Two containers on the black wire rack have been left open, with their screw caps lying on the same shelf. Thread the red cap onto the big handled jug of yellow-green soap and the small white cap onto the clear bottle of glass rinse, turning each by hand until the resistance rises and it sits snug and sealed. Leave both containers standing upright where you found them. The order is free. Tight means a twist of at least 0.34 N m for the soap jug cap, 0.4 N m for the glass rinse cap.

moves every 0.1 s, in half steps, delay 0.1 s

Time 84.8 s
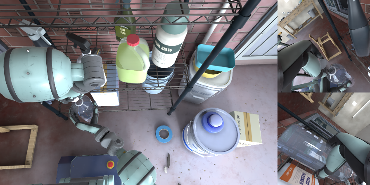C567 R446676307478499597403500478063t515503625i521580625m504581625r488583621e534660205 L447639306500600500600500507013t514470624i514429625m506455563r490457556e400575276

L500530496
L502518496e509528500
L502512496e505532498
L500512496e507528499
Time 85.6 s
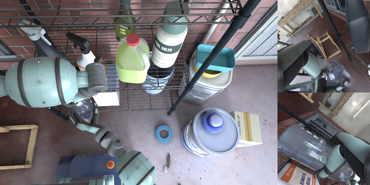C567 R445676307478500597403500478063t515503625i521580625m504581625r488583621e534660205 L448649306500600500600500507013t514470624i514429625m506455563r490457556e401583276

Le505514498
hold
hold
hold
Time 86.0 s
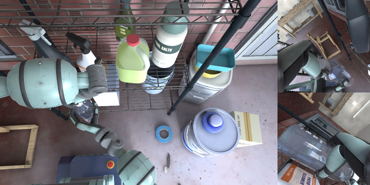C567 R446677307478500598402500478063t515503625i521580625m505581625r488583621e534660205 L448650306500600500600500507013t514470624i514429625m506455563r490457556e401584276

Rt498537496r500492500 L500502496500520500500
L500504496500540500500e487514501
L499504493500560500500e471518502
L500504491500574500500e463518503
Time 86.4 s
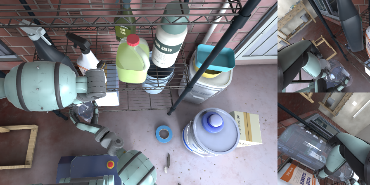C567 R446676307478500598402500478063t515503625i522580625m505581625r488583622e534660205 L448650306500600500599500488013t514471624i514429625m506455563r490457556e399584276

L499502493500582500500e461492504
L499502493498584499500
L497504492497582501500e446470502
L495506491499582502500
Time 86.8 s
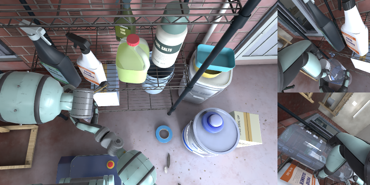C567 R446676307478500598402500478063t516503625i522580625m505581625r488582622e534660205 L448650305500600500577500436013t515471624i514429625m506455563r490457556e390582277

L497504492500582500500
L497504492498582499500
L495504491498582499500
L494504493497582501500
